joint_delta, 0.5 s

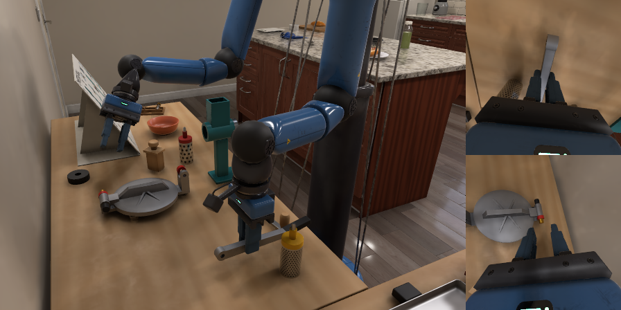R joints -10 13 89 31 -69 94, 602 -16 139, 42 56 -72, 89 -8 45, 32. L joints 26 -1 100 0 -98 158, 402 371 45, 2 0 -100, 7 -100 0, 15. Torso joints 814. Base. Camera 663 883 532, -36 -82 -45, -91 41 -1

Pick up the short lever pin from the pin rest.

R605358673524444529500 L547508686509397456485 B500500500
